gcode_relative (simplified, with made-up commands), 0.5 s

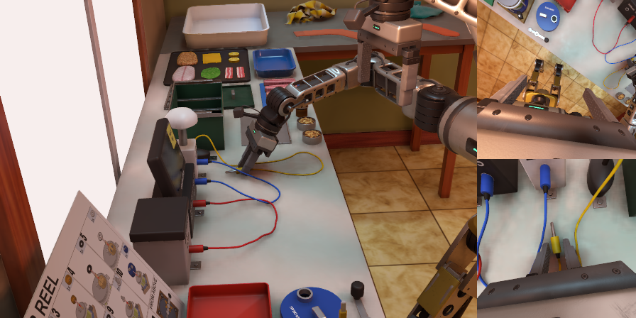R 416 -514 15, 49 -11 -87, -21 -98 0, 26. L 338 -47 398, 0 0 -100, 0 -100 0, 110. Base. Camera 909 698 769, -32 -81 -49, -92 39 -4

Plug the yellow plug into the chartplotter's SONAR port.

T1 G91 G1 X-0.1 Y0.2 Z-0.4 A0.0 B0.0 C0.0 S0.3
